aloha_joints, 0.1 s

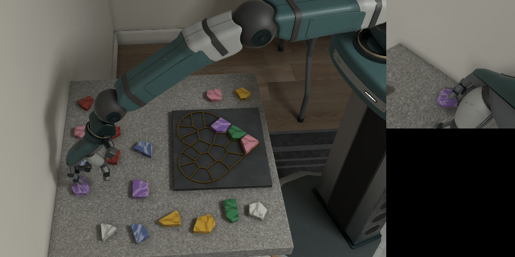R joints 7 79 43 31 18, 796 -70 48, -13 20 -97, 91 -37 -20, 34, tips 15 13 124, 16 80 125, 6 44 74. Torso joints 787. Base. Camera 830 651 1063, -25 -59 -77, -92 39 0
[0.128, 1.383, 0.755, 0.542, 0.314, 0.36, 0.015, 0.013, 0.124, 0.016, 0.080, 0.125, 0.006, 0.044, 0.074, 0.787, 0.000, 0.000, 0.000]

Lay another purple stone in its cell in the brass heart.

[0.129, 1.389, 0.750, 0.523, 0.322, 0.35, 0.015, 0.013, 0.124, 0.016, 0.080, 0.125, 0.006, 0.044, 0.075, 0.787, 0.000, 0.000, 0.000]
